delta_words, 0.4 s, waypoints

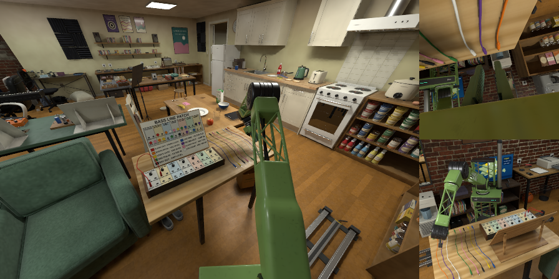R 368 621 868, 42 68 -60, 82 0 57, 22. Base. Head -2 35. Camera 1493, 0 57 82, 100 0 0

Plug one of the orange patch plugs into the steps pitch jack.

R right 48 down 33 near 26 tipnear 5 tipright 4 B500500500 E499500
